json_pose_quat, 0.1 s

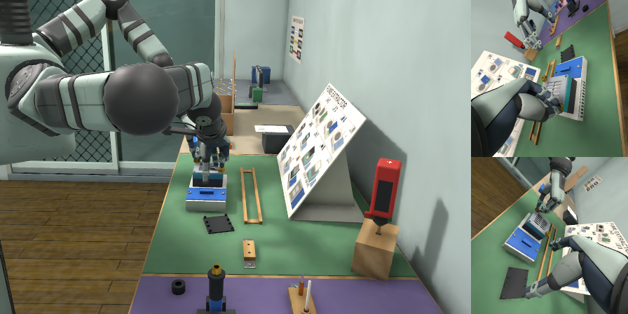R 392 -225 131, 1 0 -100, 72 69 1, 81, tips 13 -10 103, 20 90 104, 5 90 105, -8 34 55. L 448 -29 93, 2 -2 -100, -30 95 -2, 3, tips 14 -31 105, 19 -44 104, 5 -49 106, -8 -34 55. Base. Camera -9 -966 495, 49 79 -36, 85 -52 3
{"right": {"position": [0.392, -0.225, 0.131], "rotation": [0.003, 0.392, 0.920, 0.004], "gripper": 0.081, "thumb": [0.013, -0.010, 0.103], "index": [0.020, 0.090, 0.104], "middle": [0.005, 0.090, 0.105], "ring": [-0.008, 0.034, 0.055]}, "left": {"position": [0.448, -0.029, 0.093], "rotation": [0.008, -0.151, 0.988, -0.010], "gripper": 0.003, "thumb": [0.014, -0.031, 0.105], "index": [0.019, -0.044, 0.104], "middle": [0.005, -0.049, 0.106], "ring": [-0.008, -0.034, 0.055]}, "base": [0.000, 0.000, 0.000]}

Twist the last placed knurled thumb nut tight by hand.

{"right": {"position": [0.394, -0.225, 0.130], "rotation": [0.002, 0.392, 0.920, 0.003]}, "left": {"position": [0.449, -0.025, 0.077], "rotation": [0.003, 0.018, 1.000, -0.001], "thumb": [0.012, -0.032, 0.105], "index": [0.020, -0.050, 0.106], "middle": [0.005, -0.044, 0.104]}}
